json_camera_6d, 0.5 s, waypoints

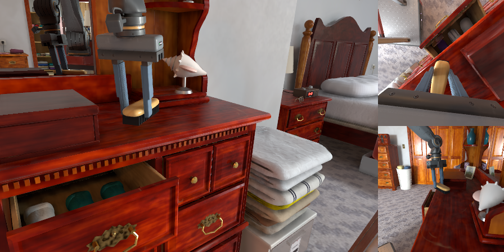R -123 -38 584, -1 89 45, -98 -10 18, 45. Camera 1055, 4 -95 -32
{"arm": {"position": [-0.123, -0.038, 0.584], "rotation": [-0.209, 0.436, -0.875, -0.978, -0.101, 0.183], "gripper": 0.045}}

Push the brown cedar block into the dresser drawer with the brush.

{"arm": {"position": [-0.157, -0.029, 0.636], "rotation": [-0.210, 0.444, -0.871, -0.978, -0.102, 0.183], "gripper": 0.030}}
